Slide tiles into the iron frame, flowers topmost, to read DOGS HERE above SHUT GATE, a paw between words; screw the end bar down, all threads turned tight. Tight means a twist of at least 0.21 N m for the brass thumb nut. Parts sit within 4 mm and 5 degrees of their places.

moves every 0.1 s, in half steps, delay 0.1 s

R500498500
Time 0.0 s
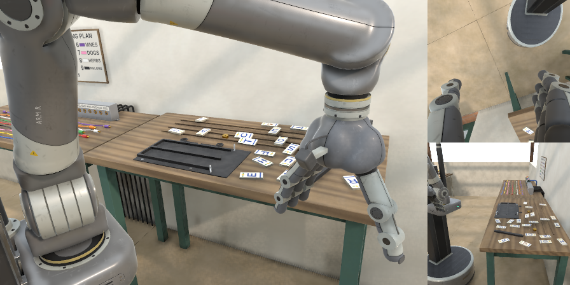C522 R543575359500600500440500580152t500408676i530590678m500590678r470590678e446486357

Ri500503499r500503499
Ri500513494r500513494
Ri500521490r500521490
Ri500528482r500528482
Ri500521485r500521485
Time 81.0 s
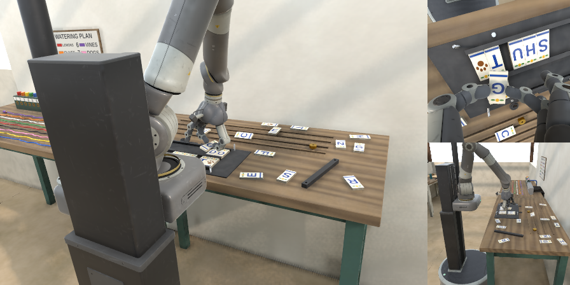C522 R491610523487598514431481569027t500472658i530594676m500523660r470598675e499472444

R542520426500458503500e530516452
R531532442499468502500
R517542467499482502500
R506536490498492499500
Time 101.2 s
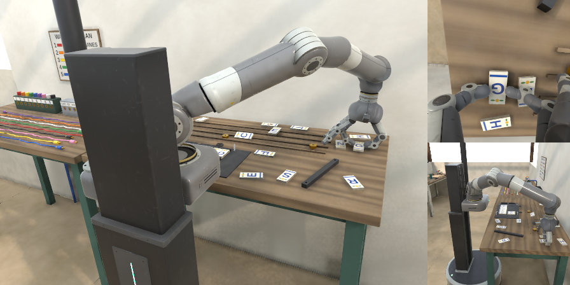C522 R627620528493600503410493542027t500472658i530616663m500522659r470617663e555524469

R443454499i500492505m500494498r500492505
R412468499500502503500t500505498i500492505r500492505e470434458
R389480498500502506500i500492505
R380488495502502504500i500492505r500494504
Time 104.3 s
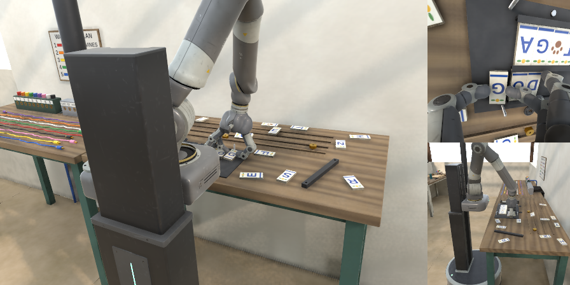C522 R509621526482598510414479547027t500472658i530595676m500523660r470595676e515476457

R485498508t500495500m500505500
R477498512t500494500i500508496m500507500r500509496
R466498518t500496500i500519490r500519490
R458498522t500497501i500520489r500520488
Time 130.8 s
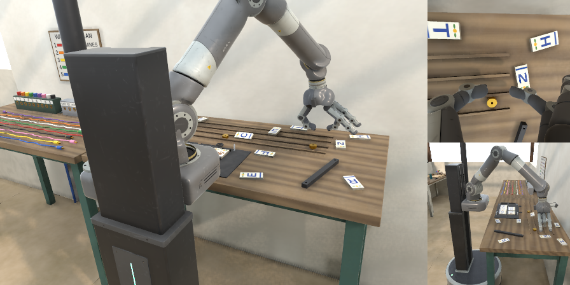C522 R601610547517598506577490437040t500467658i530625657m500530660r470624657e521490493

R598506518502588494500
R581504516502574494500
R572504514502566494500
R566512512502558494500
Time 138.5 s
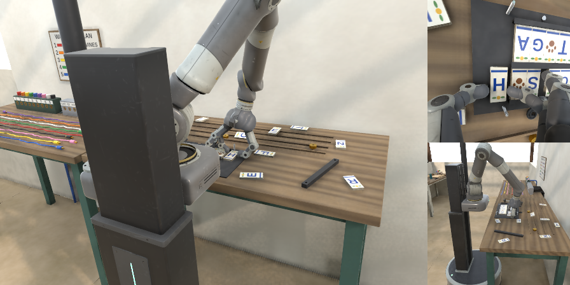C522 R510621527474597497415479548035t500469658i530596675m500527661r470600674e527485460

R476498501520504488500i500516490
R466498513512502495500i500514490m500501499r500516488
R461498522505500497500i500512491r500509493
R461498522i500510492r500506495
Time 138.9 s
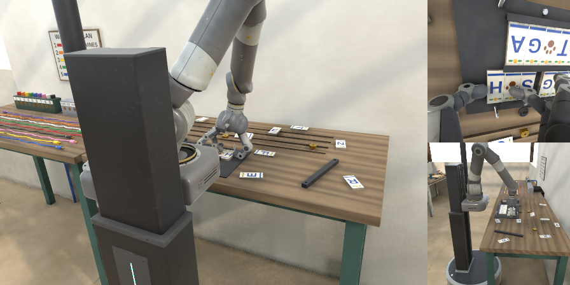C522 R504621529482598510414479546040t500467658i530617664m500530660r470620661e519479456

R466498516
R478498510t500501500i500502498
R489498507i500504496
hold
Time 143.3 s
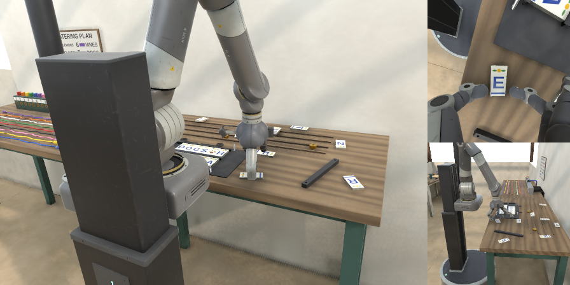C522 R524618486501600507517493598040t500467658i530625657m500531660r470624657e487467437

hold
hold
R500506500
R500518500
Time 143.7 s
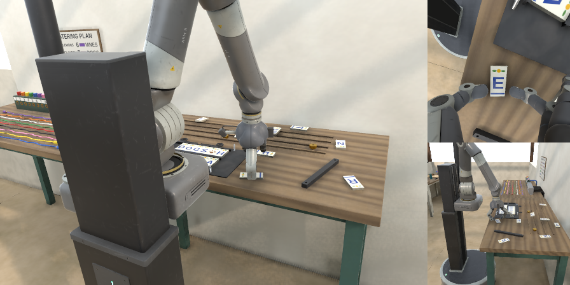C522 R524618486501600507517493598040t500467658i530625657m500531660r470624657e488467438

R502522501
R502520501
R500510500
hold
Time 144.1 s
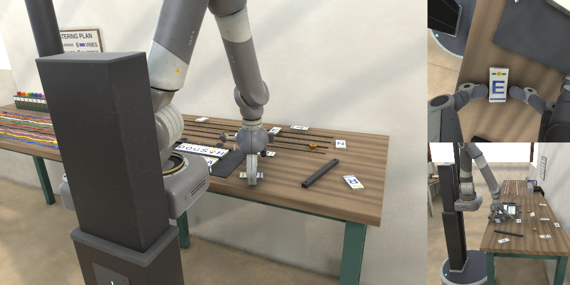C522 R524623486501600507517493598040t500468658i530625657m500531660r470624657e494470439

hold
R500500500
hold
Rt500499501
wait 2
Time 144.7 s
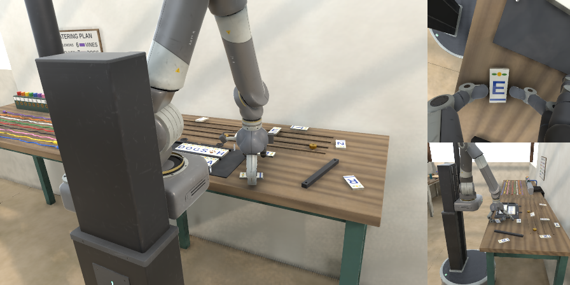C522 R524623486501600507517493598039t500468657i530625657m500531660r470624657e494470439

Rt500505500m500495500
hold
hold
Rm500495500
R500498500t500502500m500495500
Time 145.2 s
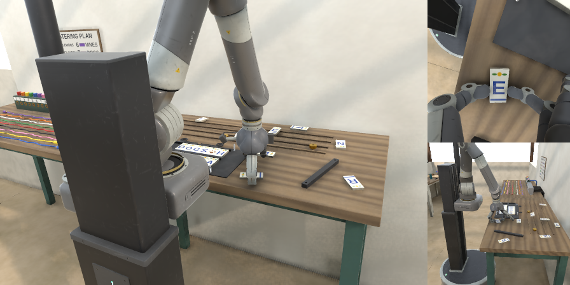C522 R524623486501600507517493598030t500472657i530625657m500526660r470624657e494470439

Rt500497500m500500501
Rt500499500i500498502m500498499r500498501
Rt500501499i500494505m500496497r500493506
R500494500i500493506m500496498r500493506
R500486500t500503499i500493506m500495498r500493506
R500468500i500492506r500492506
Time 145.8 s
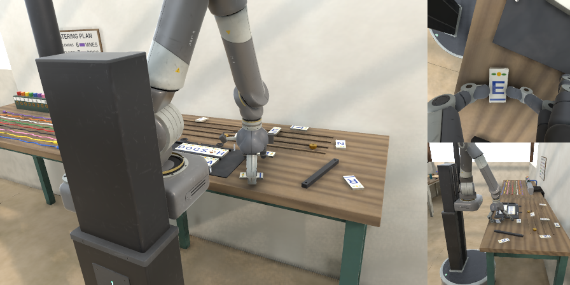C522 R524623486501600507517493598028t500471657i530620661m500523659r470620661e494470439

R500450503501506498500t500504499i500492506m500496499r500492506
R498446512501524498500i500493505r500492505
R496456526503548500500i500492505m500495499r500492505
R497470537506560500500t500504499i500492505r500492505
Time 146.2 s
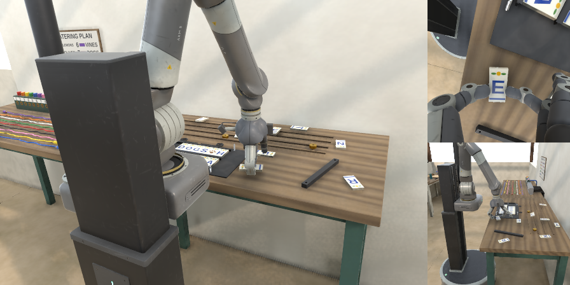C522 R524614487503600507525492597027t500472657i530612667m500523659r470611668e481466440

R497484537504562498500i500493504r500492505
R496492533504562498500i500493504m500494498r500492505
R497496534504560498500
R498496533503556497500t500504499i500495502r500496502
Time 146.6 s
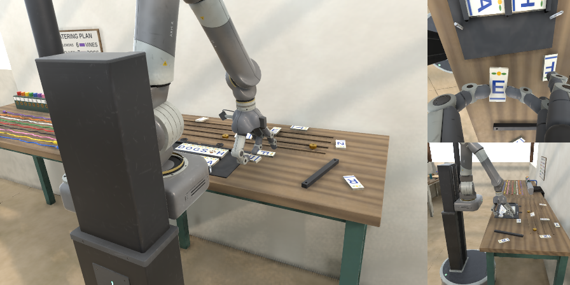C522 R523610495508599508566489574027t500472658i530604672m500523660r470601673e475464445

R497498531504554495500
R497498531504556495500i500497501r500499500
R497498531503556497500i500496502r500499500
R497500531501554496500
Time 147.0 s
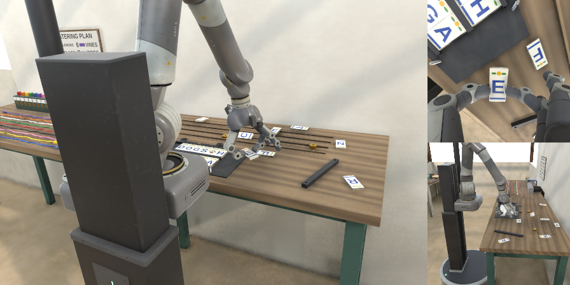C522 R523610503513599506591485539027t500472658i530598675m500523660r470597676e477465448

R497500531501554496500t500504498r500498501
R497500531501554496500e532510522
R498504533501558496500
R499510536500562494500
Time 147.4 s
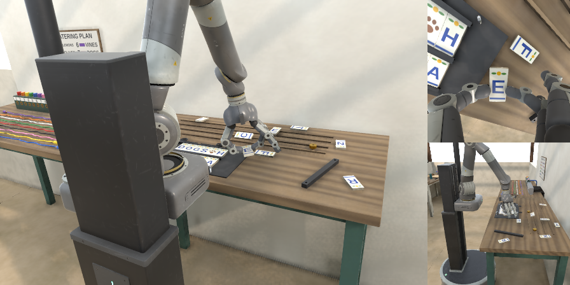C522 R523610510517598500598483498027t500473658i530595676m500523660r470596676e482467452

R496518536498560496500
R494532529500544497500
R492540519500526497500
R481532516
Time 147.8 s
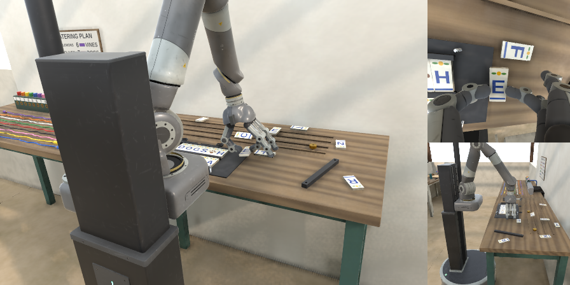C522 R522615517518598491589480458027t500473658i530595676m500523660r470595676e491471462

R466520518501502498500
R455506522
R451500524
R461498522e501506514
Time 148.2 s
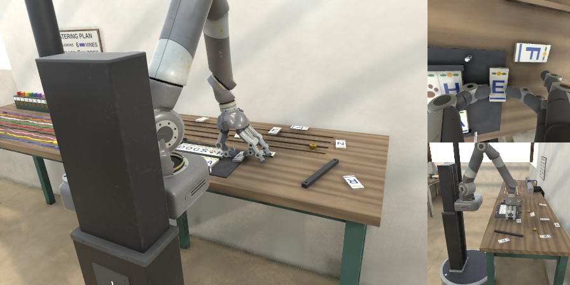C522 R515621521519598490586479454027t500473658i530595676m500523660r470595676e493474469

R476498513e506506508
R490498505e503504505
Re500502503
hold
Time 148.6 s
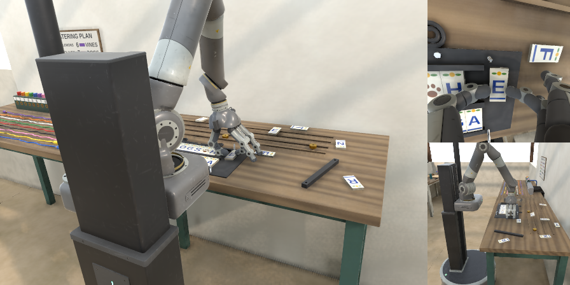C522 R509621524519598490586479454027t500473658i530595676m500523661r470595676e493474471

hold
hold
R497498500500502500500m500495498
Rt500501500m500499500
R497498503t500499500m500501500
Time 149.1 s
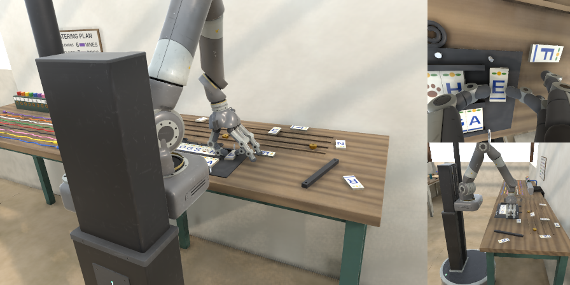C522 R509621524519598490586479453027t500473658i530595676m500523661r470595676e493474471

R497498503t500497500m500502500
R499500502500500503500t500495500m500504500
R500500503502500507500t500494501i500502499m500506500r500502499
R503502505507500514500t500493501i500516492m500506500r500515492
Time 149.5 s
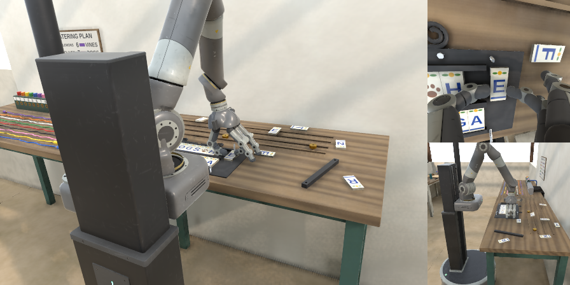C522 R508621525518598490586480453030t500471658i530595676m500525661r470595676e493474471

R501502508510500516500t500494501i500520488m500504499r500517491
R488502514508500512500t500495500i500521486r500516490
R473500519503500508500t500496500i500512491r500513491
R459500523i500511491
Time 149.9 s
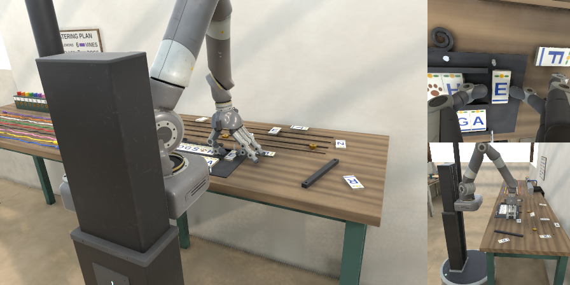C522 R508622527508600496587491452041t500466658i530611668m500530660r470612668e497475468

R456500523t500498500i500508494r500509493
R463498519t500499500i500505496r500505496
R476498513i500505496r500505496
R488500505i500504496r500505496
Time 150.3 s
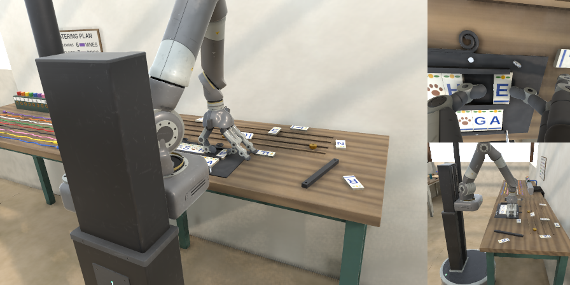C522 R499622532506600496588493452043t500464658i530620661m500530660r470620661e496476472

Rt500501500
hold
hold
R500486500i500501499
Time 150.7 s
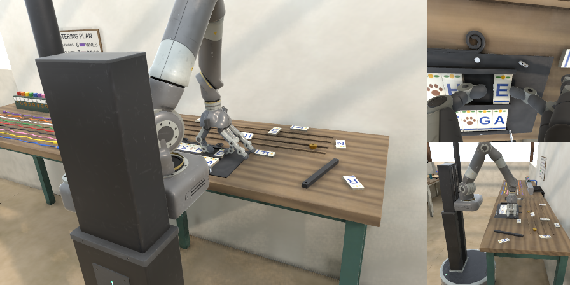C522 R497622532506600496588493452042t500465658i530624658m500530660r470624658e495476472

R504472498t500501500
R516458490500496500500t500502500
R531452479500494500500
R556462461500492500500e492482448
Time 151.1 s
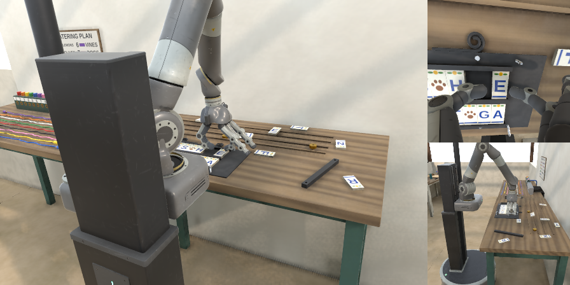C522 R499617532506600497588493454041t500466658i530624657m500530660r470624657e493473468

R581476448500488500500e503488447
R597486438500486500500e507492451
R600490435500486500500
R600490432500486500500
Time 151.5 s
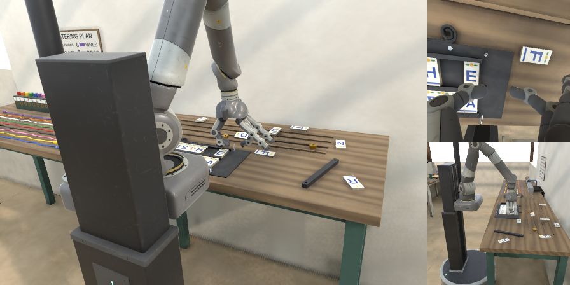C522 R515611521507600498592493461040t500467658i530625657m500530660r470624657e492470457

R601490434500486500500
R601490434498486499500
R601492434498486499500e531510463
R600496435498486499500e538516461
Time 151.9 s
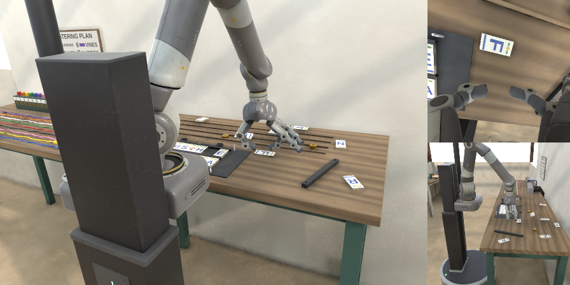C522 R538609506506600499596493472040t500467658i530625657m500530660r470624657e494470448

R601500434498486499500e541518464
R601502434498484499500
R600504435500486500500
R598506434500486500500
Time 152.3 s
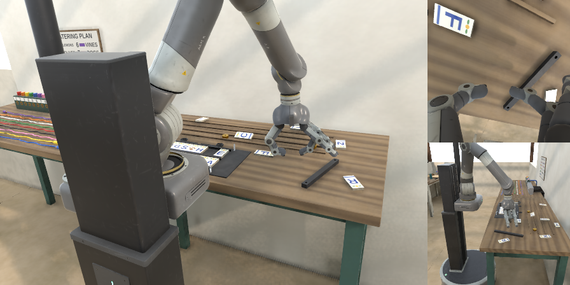C522 R560609491506600499598493483040t500467658i530625657m500530660r470624657e504474439

R600506432500486497500e547532461
R600506435500486497500e548536459
R597508435498486499500e548538465
R584516445498488499500e545538472
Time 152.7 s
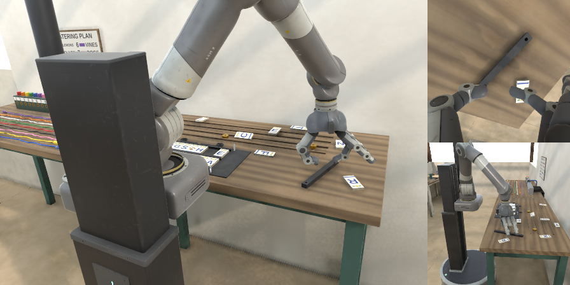C522 R583611476506600500600494494040t500467658i530625657m500530660r470624657e514481430

R563524459500492497500e539536478
R535526477500494497500
R512522492
R503510500
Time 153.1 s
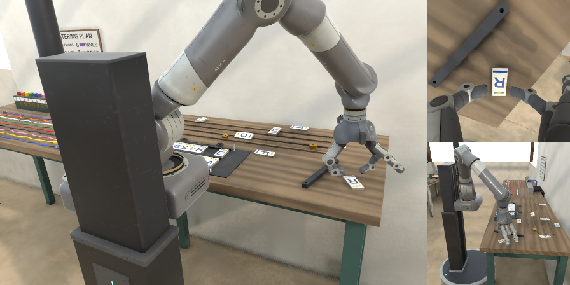C522 R597616466506600500600494502040t500467658i530625657m500530660r470625657e523489425

hold
hold
hold
hold
R500508500
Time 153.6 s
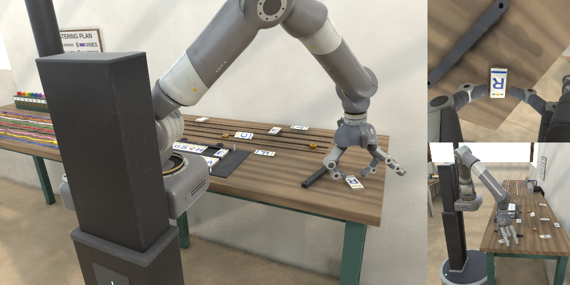C522 R597618466507600500600493502040t500467658i530625657m500530660r470625657e524490425

R500520500
R500524500
R501520498
R501512498
